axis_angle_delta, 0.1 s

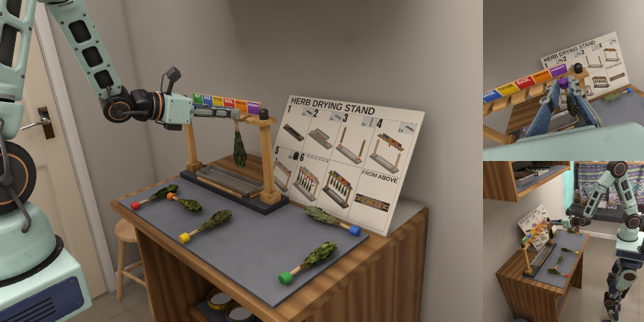R 583 107 286, 94 -19 -28, -20 -98 -1, 20. Base. Camera -26 -653 529, 60 72 -36, 74 -67 -10

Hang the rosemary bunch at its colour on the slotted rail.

position: 0.2 0.0 0.0; rotation: 0.89 0.42 -0.20 0.1; gripper: 1.8
